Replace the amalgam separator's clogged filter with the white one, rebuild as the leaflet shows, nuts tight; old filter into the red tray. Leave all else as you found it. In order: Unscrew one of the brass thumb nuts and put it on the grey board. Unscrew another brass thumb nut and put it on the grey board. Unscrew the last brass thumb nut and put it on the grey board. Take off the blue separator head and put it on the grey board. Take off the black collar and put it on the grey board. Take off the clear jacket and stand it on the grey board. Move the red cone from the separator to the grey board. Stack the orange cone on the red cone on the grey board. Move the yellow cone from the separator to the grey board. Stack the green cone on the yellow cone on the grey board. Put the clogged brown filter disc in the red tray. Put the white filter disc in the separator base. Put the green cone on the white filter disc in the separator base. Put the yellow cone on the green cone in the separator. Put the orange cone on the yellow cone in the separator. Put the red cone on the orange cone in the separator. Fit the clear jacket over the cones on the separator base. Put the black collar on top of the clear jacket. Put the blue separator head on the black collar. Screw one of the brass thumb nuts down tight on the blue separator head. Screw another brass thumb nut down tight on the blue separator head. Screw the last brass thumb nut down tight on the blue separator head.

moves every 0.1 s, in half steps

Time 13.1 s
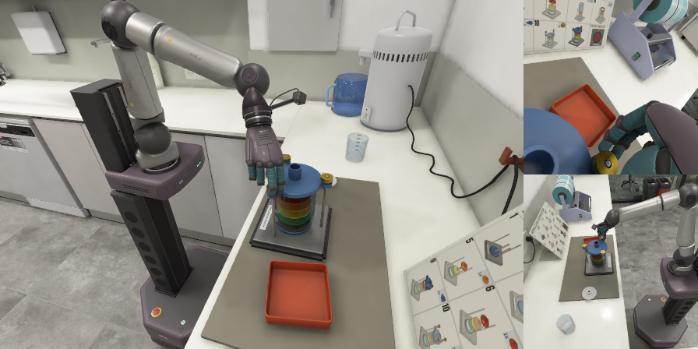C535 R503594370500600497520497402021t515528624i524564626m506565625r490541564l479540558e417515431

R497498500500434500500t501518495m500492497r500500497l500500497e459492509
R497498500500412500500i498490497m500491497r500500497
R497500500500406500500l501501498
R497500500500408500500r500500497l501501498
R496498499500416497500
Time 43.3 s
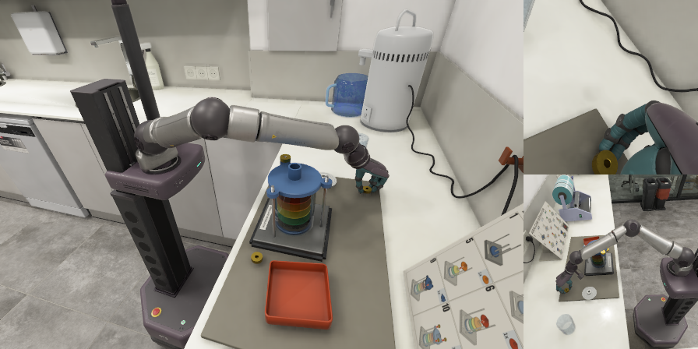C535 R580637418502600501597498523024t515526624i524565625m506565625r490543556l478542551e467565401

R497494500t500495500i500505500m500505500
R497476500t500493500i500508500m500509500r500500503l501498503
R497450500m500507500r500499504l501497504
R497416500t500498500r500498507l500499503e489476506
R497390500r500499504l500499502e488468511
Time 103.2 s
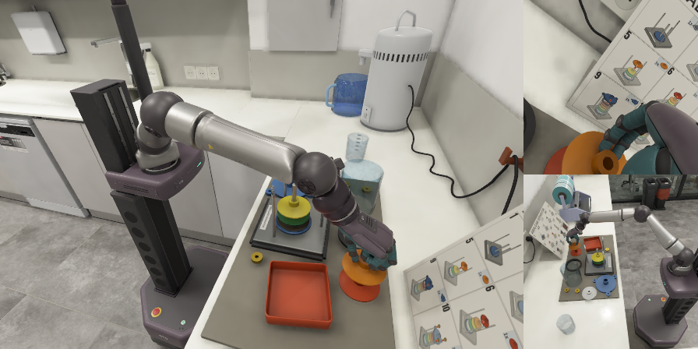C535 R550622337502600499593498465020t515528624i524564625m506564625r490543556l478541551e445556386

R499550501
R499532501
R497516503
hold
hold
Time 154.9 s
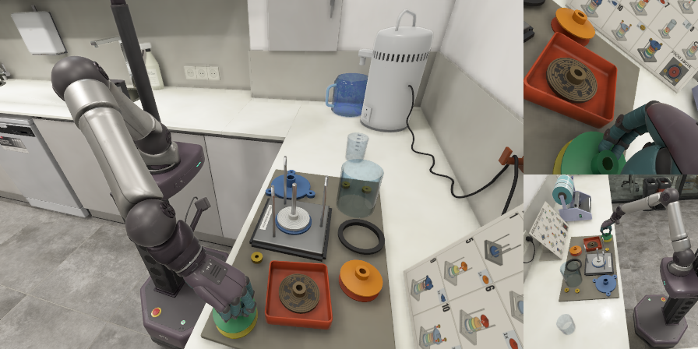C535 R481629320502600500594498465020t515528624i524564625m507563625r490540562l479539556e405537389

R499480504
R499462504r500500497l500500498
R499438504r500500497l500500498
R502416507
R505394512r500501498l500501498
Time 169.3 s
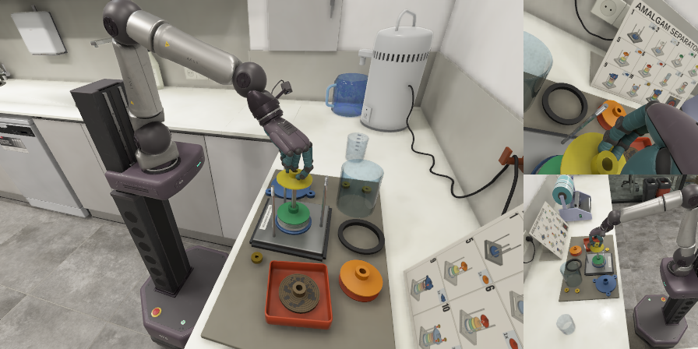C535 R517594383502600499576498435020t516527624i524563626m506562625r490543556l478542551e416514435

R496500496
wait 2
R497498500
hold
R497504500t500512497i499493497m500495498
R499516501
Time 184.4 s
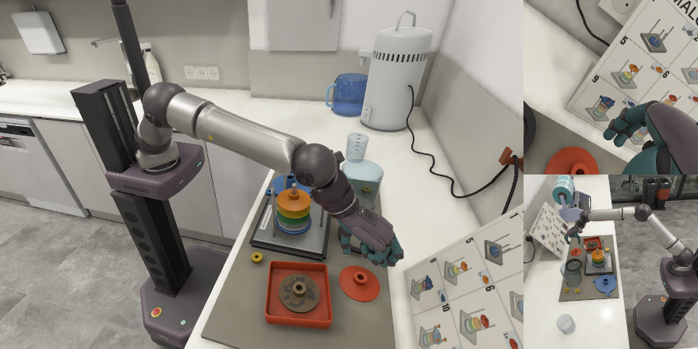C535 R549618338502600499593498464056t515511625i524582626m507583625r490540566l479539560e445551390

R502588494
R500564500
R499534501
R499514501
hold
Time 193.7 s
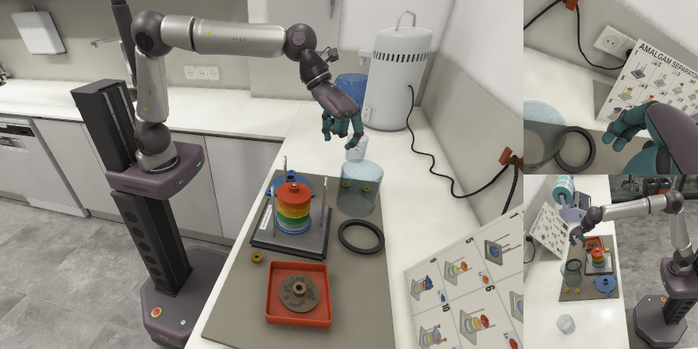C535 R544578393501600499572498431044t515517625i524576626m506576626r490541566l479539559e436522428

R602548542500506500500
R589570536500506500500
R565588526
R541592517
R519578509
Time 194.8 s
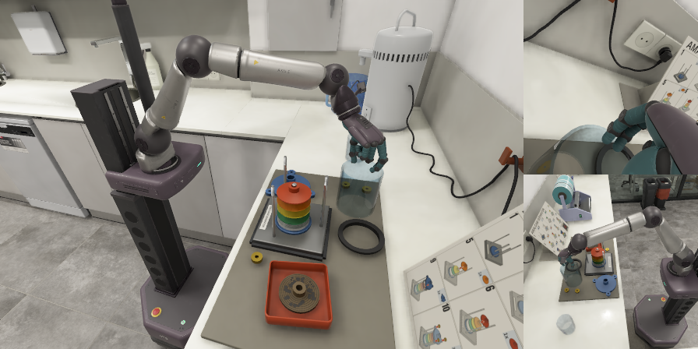C535 R566602402501600499569498428044t515517625i524576626m506576626r490540566l478539559e457534427

Rt500499500i500503500
Rt500486501i500517499m500509500r500500504l501500502
Rt499468497i499531494m500525497r498510528l501499515
Rt499456487i498544484m499542489r496544547l497521541
Rt499463482i497533485m498539486r496578535l490561539
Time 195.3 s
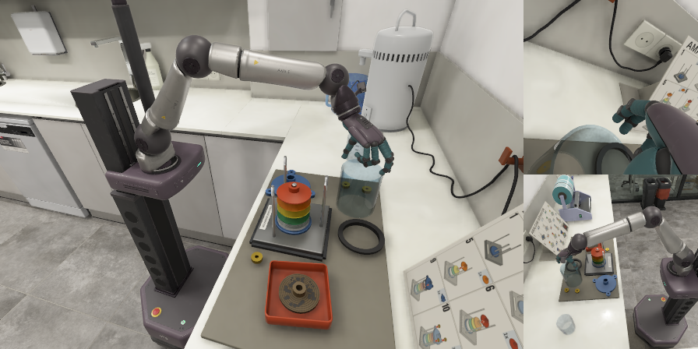C535 R566602402501600499569498428096t514479619i522616616m506610620r487564609l478547592e457534427

Rt498478485i498521487r499575510l490585505
Rt501491491m499514491r502547491l493563483
Rr501519491l499528480
Rt502498498m500504497r501508495l501507492
R496504499t500504504i500496504m500496504r500496504l503495505
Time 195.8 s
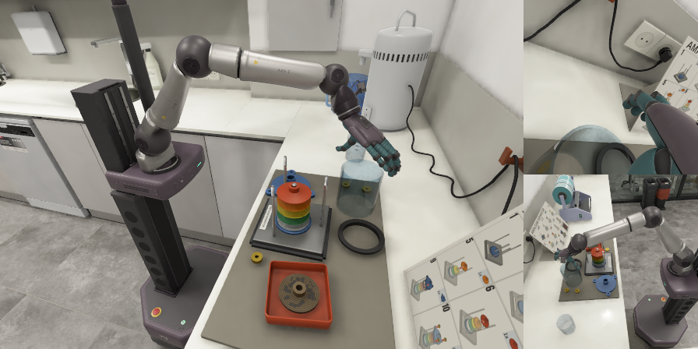C535 R566602402501600499569498428096t515464606i521629607m504630608r488630605l470624585e457534427

R494516500t500504505r500496504l502495505
R494526500i500496504m500495504r500495504
R496528502t500503503i500495504m500495504r500496503l501499502
R496526502t500503502i500495504
R497522500t500503502
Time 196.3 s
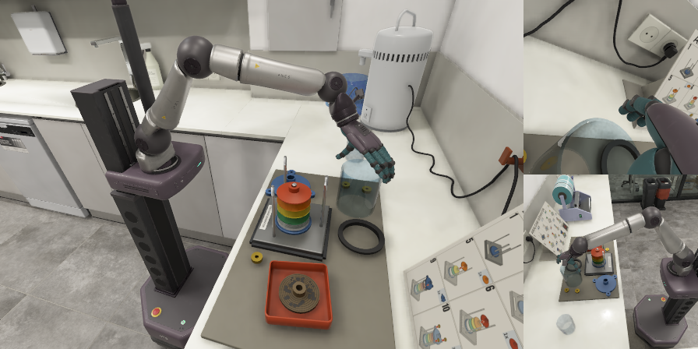C535 R566607402501600499569498428096t515470613i521621614m504622615r488622612l471618591e458535428

R496518499t500500499i500499500
Rt500503502i500498501m500498501
Rt499500500i501500500m499500500
Rt500502501i500499501m500499500
Rt500504502i500497501m500499500
Rt500507504i500496502m500498501
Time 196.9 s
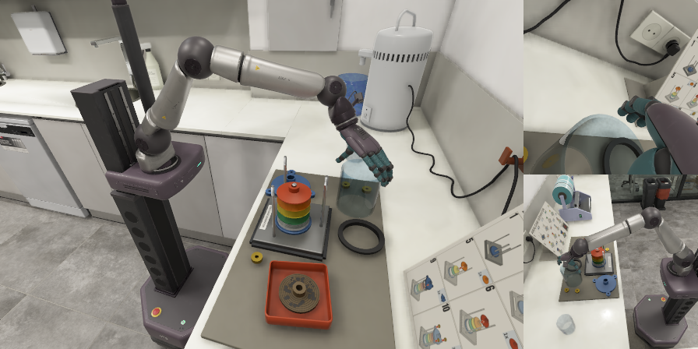C535 R566609402501600499569498428096t515472614i521620615m504621616r488622612l472618591e458535428

Rt500502502i500492506m500491507r500490507l500491508
Rt500507504i500493506m500490507r500488508l500490508
Rt500507504i500491506m500489507r500488508l500489508
Rt500508505i500495503m500495503r500495503l500496503
Rt500505503i500498501m500495502r500495502l500496503
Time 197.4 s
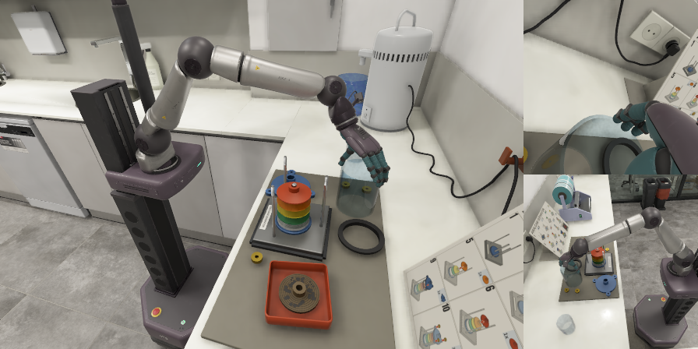C535 R566609402501600499569498428096t515483620i521610622m504608624r488609621l472607600e458535428

Rt501500500i500496502m500499500r500494501l501495503
Rt501504499i500491503m500497500
Rt500512502i500487504m500495501l500498501
R497500500t500515503i500488503
Rt499515504i499485505m500493502r500496500l500498502
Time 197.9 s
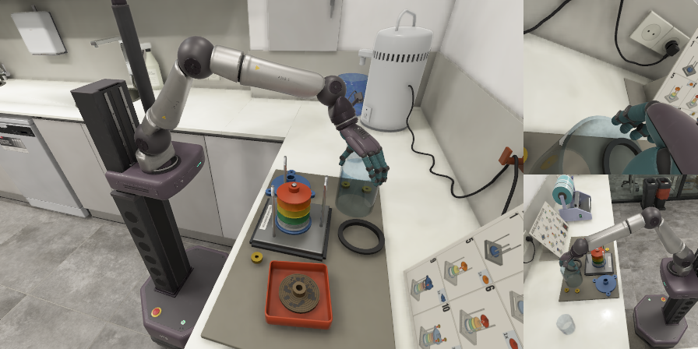C535 R566609402501600498569498428096t515485620i521607623m504605625r488603622l472602603e458535428

Rt500517504
Rm500492501
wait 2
R497500500
R497498500
R497494500
R497490497
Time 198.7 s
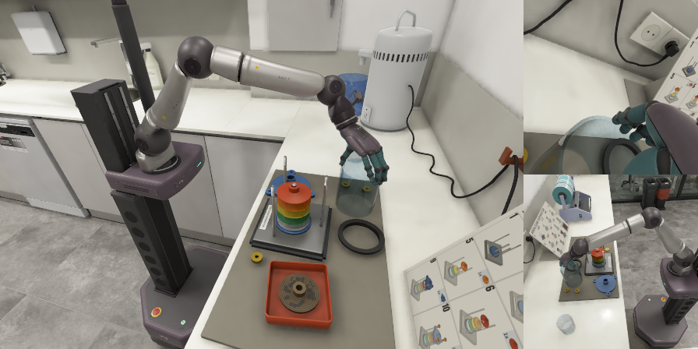C535 R566608402501600498569498428096t515485621i521608623m504605626r488600622l473598606e458535428

R497484497
R497476497
R497468500
R497460500
R497452500
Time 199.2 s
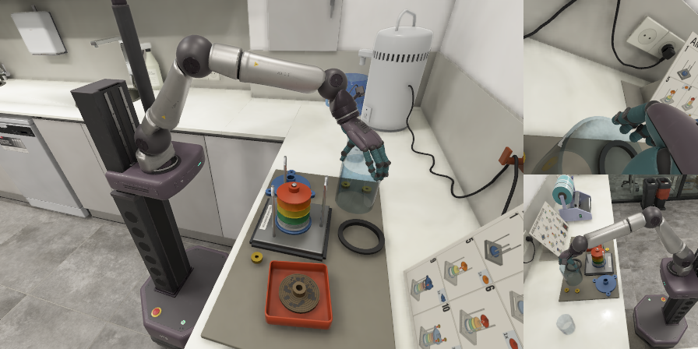C535 R566604402501600499569499428096t515485621i521608623m504605626r488600622l473598606e457534428

R496440499t498517503r500499500
R494418498
R490396496r500497501
R484380494
R475372492e481486497
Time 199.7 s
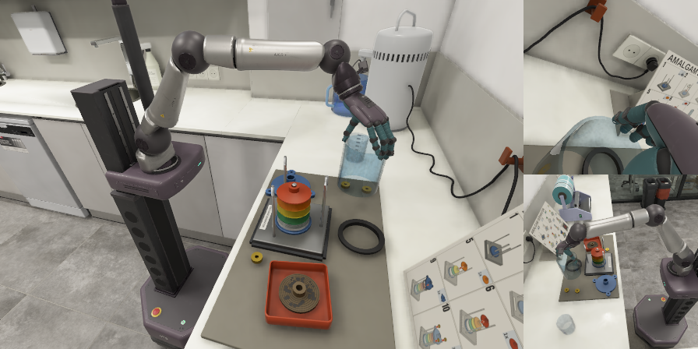C535 R565585402501600499569498428096t515486622i521609623m504606625r487600622l473598606e454532429

R464370487
R452376482
R433388473t498511501i500485505m501493501r500498500
R416404468t497505500i500488504m501494501
R397430459t497501499i500489504m501495501r500498500
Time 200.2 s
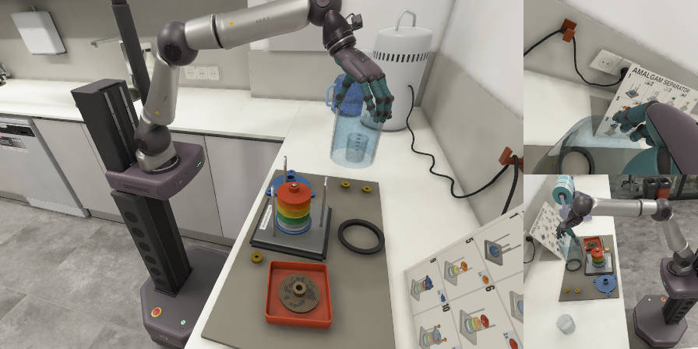C535 R554560398501600499569498428096t515486622i521610623m504606625r487601622l473598606e445526429

R383456454t498508501i499485505m500493501r501497501
R375482451t499516503i499485504m500493500r500497500
R374496452t500517503m500494500r500498500
R383506454
R394514459t500516503i499486504r500497500
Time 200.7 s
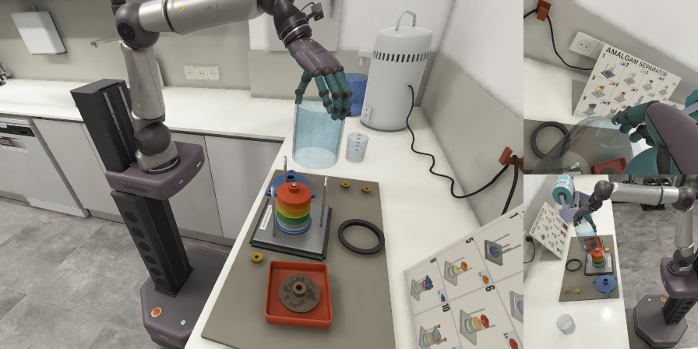C535 R528555387501600499569498428096t514486621i521608623m504605625r487600622l473598606e422516433

R420520469
R444524479500502500500
R471518490t498513501i499482505m500490501r500494501
Rt497509501i499485505m500492501r501496501
Rt496504499i500487504m501493501
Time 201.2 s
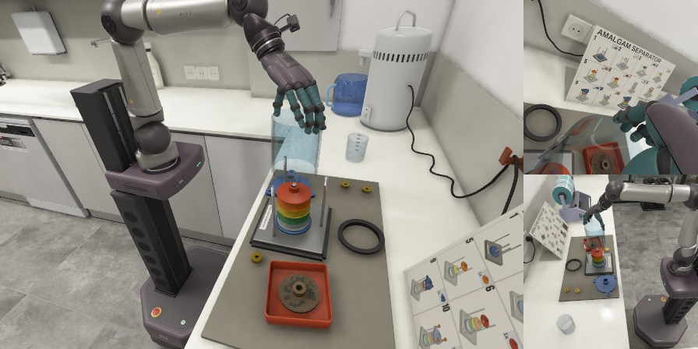C535 R516559383501600499568498427096t516487622i521610622m504607625r487600621l473598606e414513438

Rt496510501i500483505m501490501r501495501
Rt497514502i499484505m501492501
R496502499t499516504i499487504m500495501r500498500
R496520499500500497500t501517504
R496542499502500494500
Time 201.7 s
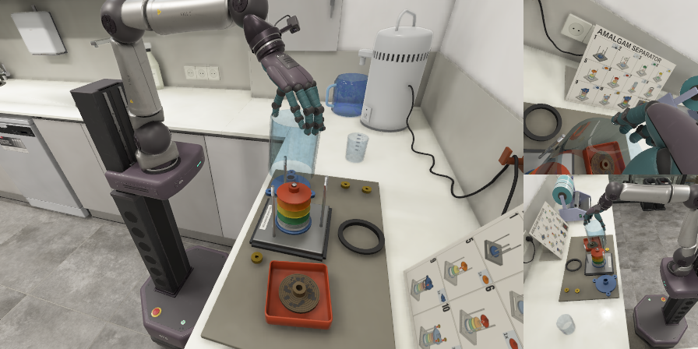C535 R517560383501600499568498427096t514485621i522608623m504605626r488599622l473598606e414513438

R496566502504500490500i498485504m500493500r500496501
R496584502504500490500t498514502m500491501
R494594500502500491500t497510501i499486505m500493501r501496501
R496596499t497505500i499489504m501494501r501497501
R497596500t497502499i499491503m501496500r501498500
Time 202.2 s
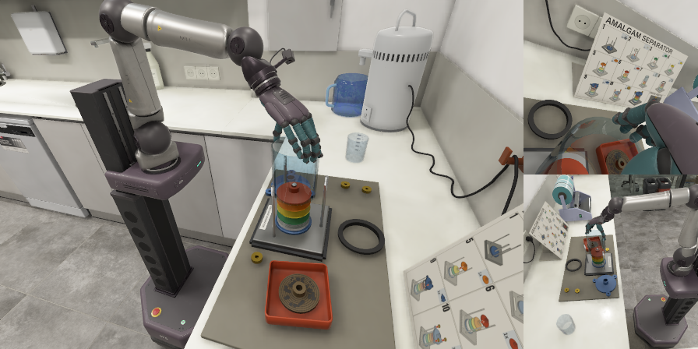C535 R516578383507600501568495427096t515485621i521609623m504605626r487599622l473598606e413513439

R497596500t498508501i499488504m501494500
R497594500t499515503i499487504m500494500r500498500
R497588500t500517504r500498500
R497570500
R499550501i499487504e510506482
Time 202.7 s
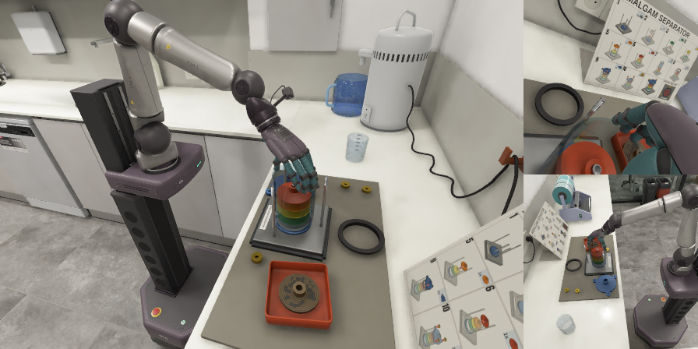C535 R517599383508600501568495427096t515486622i521609623m504606625r487599622l473598606e417514435

R497532500t498514502i499485504m501492501r501496501
R497522500
R497512497
R500504500
hold
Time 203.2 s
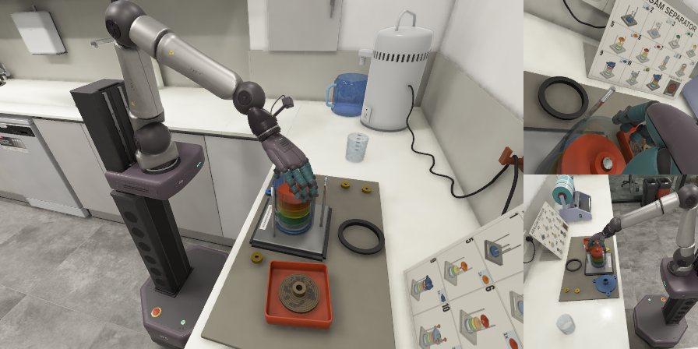C535 R516603383507600501568496427096t515486622i521609623m504606625r487600622l473598606e419515433

hold
R497500500t498509502i499489504m500493501r501496501l500501500
R497498500t499503501i500496502m500498501r500499500
Rt500499499i500501499m500501500r500501500
R497494500t500498499i500503498m500503499r500503500l500502499
R497480500t500495497i500505497m500505497r500505500l500504498
R497462500t500494496i500505496m500508494r500514495l500512492
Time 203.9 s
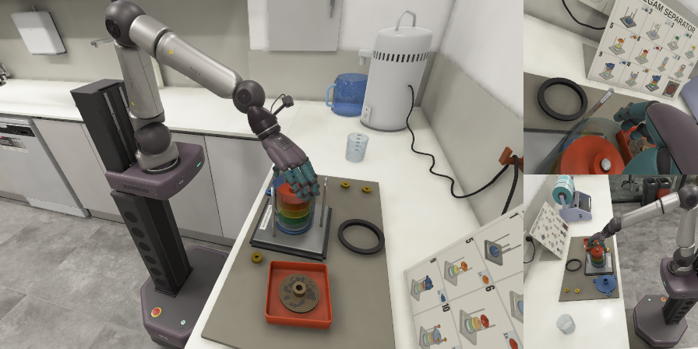C535 R517602383507600501568496427096t515481620i521613620m504611623r487605622l472602604e418515433

R497454500500500497500t500497498i500503498m500506496
R497456500i500501499
R497470500l499506496
Rl499504497
Rl499504497
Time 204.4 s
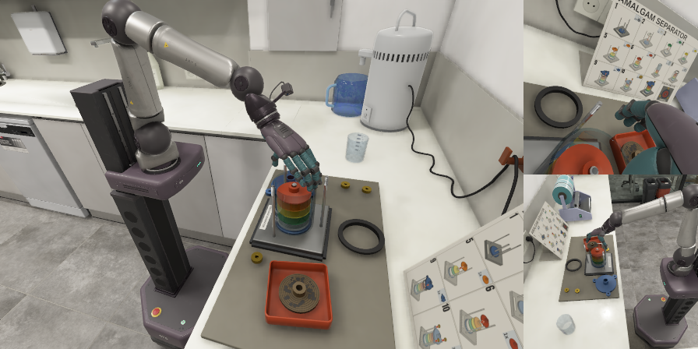C535 R517595383508600501568495427096t515480618i521615619m504615620r487616617l472611598e416514435

Rl499502499
hold
hold
Ri500498502m500499501r500498500
Rt500503502i501496503m501497502r500477503l501492505
Rt500506504i502493505m502494504r501441490l503461510
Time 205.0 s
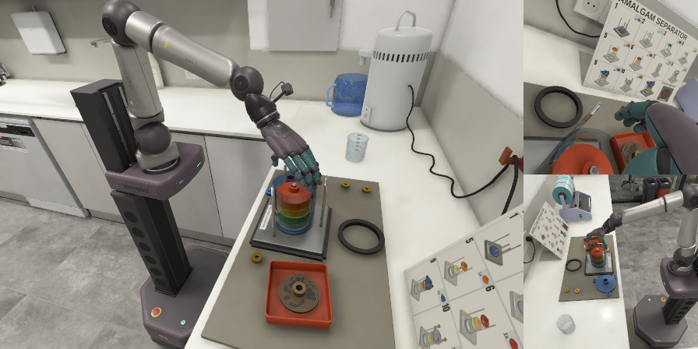C535 R517595383508600501568495427096t516480618i521614620m504615620r487613617l472612597e416514435

Rt500508504i502493504m502493504r502434465l507433491
Rm501494503r503454450l506440460
Rr502483462l502469457
Rr501497483l502495473
Rr500500494
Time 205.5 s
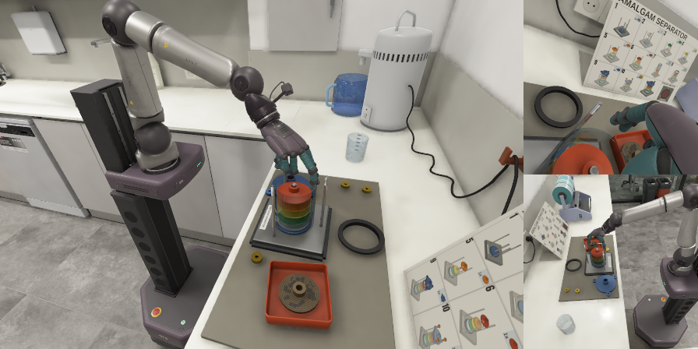C535 R517595383508600501568495427096t516488623i523606624m506606625r490540568l478539563e416514435

Rr500500498l500501497
Rl500500498
hold
Rt499504501i500496501m500497500
R499484499t499518501i500485501m500488500
R500464500t500517501i500485501m500488500
R523442499499510501500t500513500i501489500m500488500
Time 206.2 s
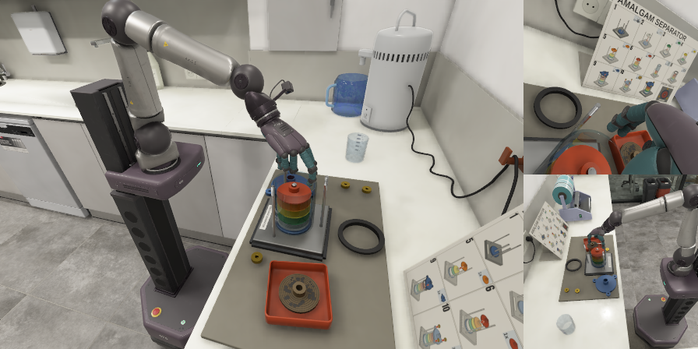C535 R517593383508600501568495427077t515503624i523592626m506596625r490540566l478539560e415514436

R552432501499522501500t500514500i501489500m500488500
R585444501499534504500t500514500i500488500m500488500
R602462500499542504500t500508500i500489500m500488500
R610488499498546506500t500504500i500495500m500489500
R613508499498548506500t500502500i500495500m500495500
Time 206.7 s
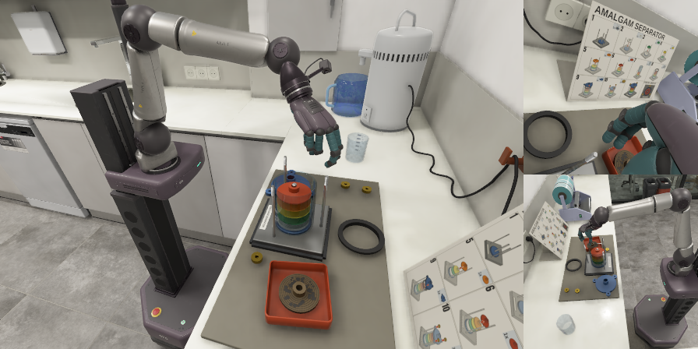C535 R534582383505600499549496413045t515517624i524577626m506578625r490540566l478539560e431519431

R606540501499544504500m500496500
R595570499499540504500t500502500r500500499
R574600499500532503500t500499500m500499500
R555618498499524501500t500504499i500497499m500498499e590572489
R537628501500516500500t500501500i500499500m500499500
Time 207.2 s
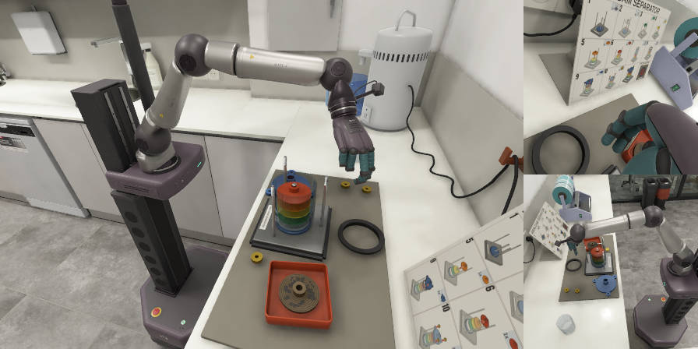C535 R554599382501600497522497402039t515519624i524573625m506574625r490540566l478539559e458535428

R524632500500510500500
R514630499500506500500r500500501
R508624500500504500500i500501500
R503602500
R499576499
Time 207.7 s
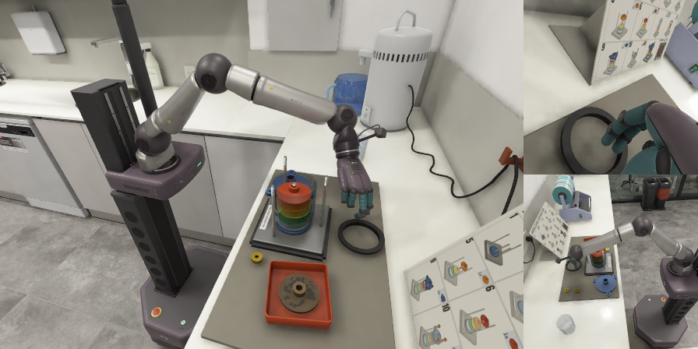C535 R558626383500600497516497401038t515520624i524574625m506573625r490540566l478539559e468545427

R497544500
R497520500
hold
hold
hold
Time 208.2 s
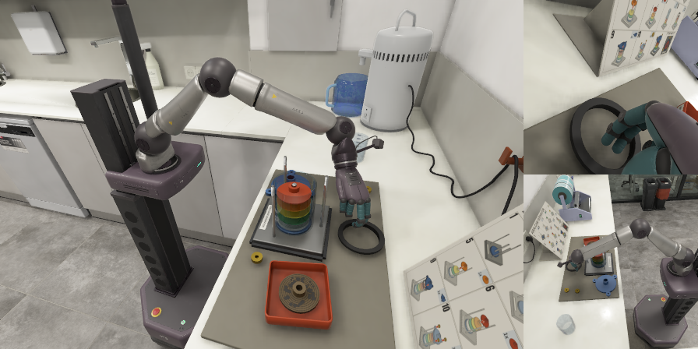C535 R558632383500600497517497401039t515520624i524574625m506573625r490540566l478539559e470547427

R496510499t500505500i500495500m500495500
R496520499
R496528502i500495500m500495500
R497524500t500504500i500495500m500495500
R497514500i500495500m500495500
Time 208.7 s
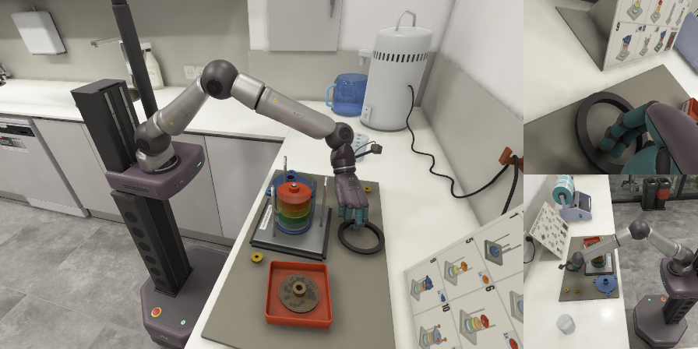C535 R558637383500600497517497401025t515526624i524567626m506566625r490540566l478539559e471549427

Rt500504500i500495500m500495500
Rt500504500i500495500m500495500
Rt500504500i500495500m500495500
Rt500504500i500494500m500495500
Rt500505500i500494500m500495500
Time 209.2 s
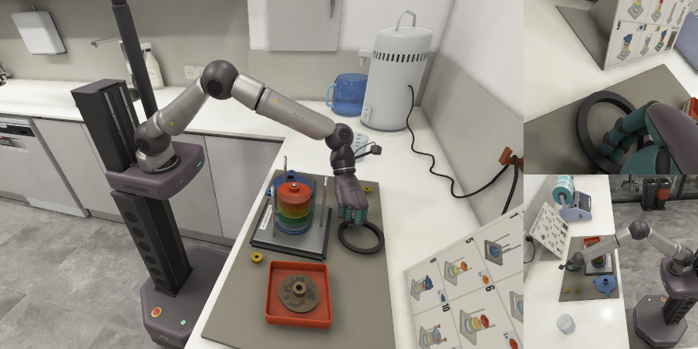C535 R558637383500600497517497401013t515530625i524559626m506559625r490540566l478539559e471549427

Rt500505500i500494500m500495500
Rt500506500i500494500m500495500
Rt500504499i499498499m500499499
Rt501511496i499496497m500496497r500501498l501500499
Rt501517494i498493497m500494496r500500497l501501497
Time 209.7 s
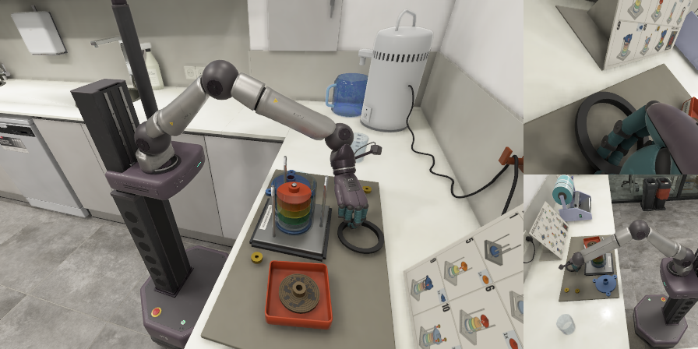C535 R558637383500600497517497401008t515532624i524555625m506556625r490540565l479539559e471549427

Rt502519493i498492497m500492496r500500497
Ri498491497r500500497l501500497
Rt501517494r500500497l501500498
Rr500500497l500500498
R497492500r500500497l500500498
R497478500e495496493
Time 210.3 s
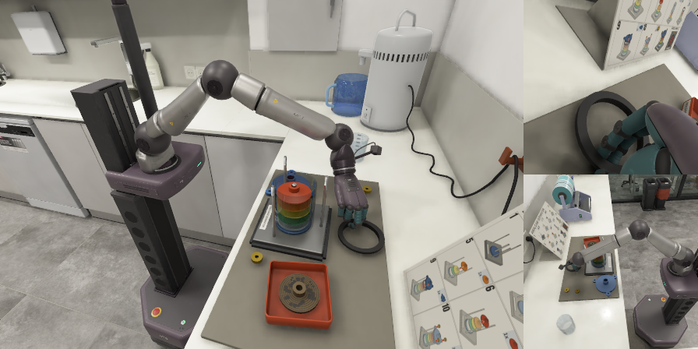C535 R558637383500600497517497401007t515533624i524555626m507556625r490540560l479540554e471549427

R497460500r500501497l500501498
R499432499
R499406499
R499382499t502517495r499501498l500501499
R497368500
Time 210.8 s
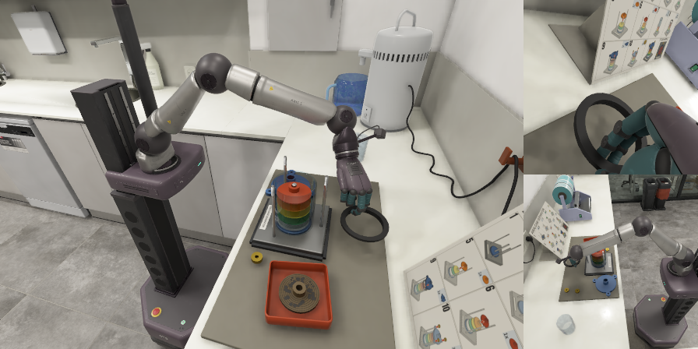C535 R558625383501600497517497401007t515533624i524555626m507556625r490541557l479541552e467544427

R497362500
R497360500r500502499l500501499
R494360500e486486501
R486364501500496500500e483482498
R462376504500486500500
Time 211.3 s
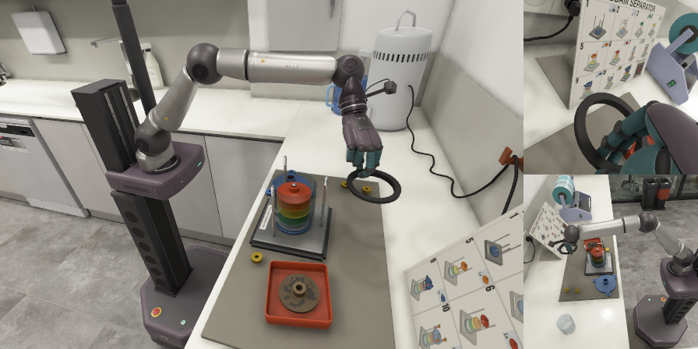C535 R558592383501600497517497402007t515533624i524555626m507556625r490543556l478542551e462538428

R434396508500476500500
R404432514500464500500
R386466519500458500500
R378492520500454500500
R377504521500454500500
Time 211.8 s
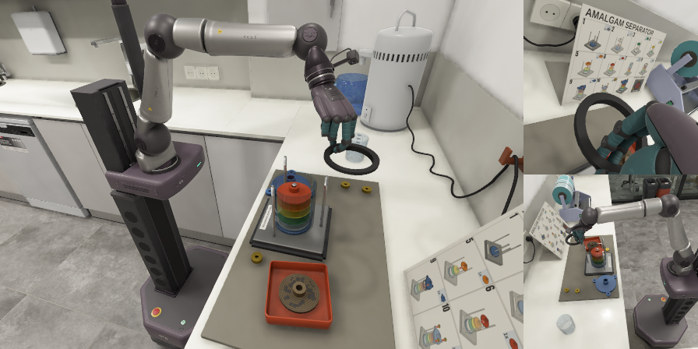C535 R538578386501600497542497409007t515533624i524555626m507556625r490543556l478542551e437521431

R375510520500452500500
R377516521500452500500
R382524518500456500500
R396534517501460501500
R423540512501472501500
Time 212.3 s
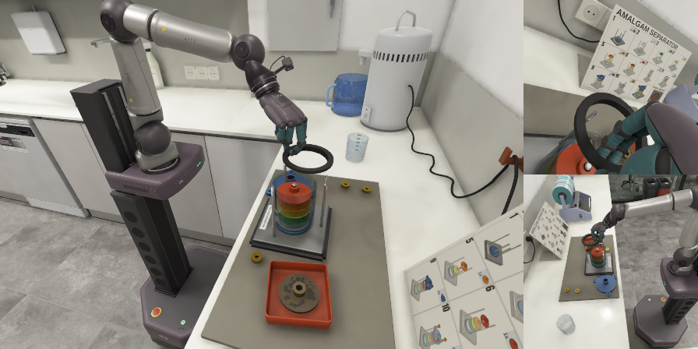C535 R513582390502600498570497429007t515533624i524555626m507556625r490543556l478542551e410513443

R454540507501482501500
R477528501500492500500
R492514500
hold
Rt503517494m499491496
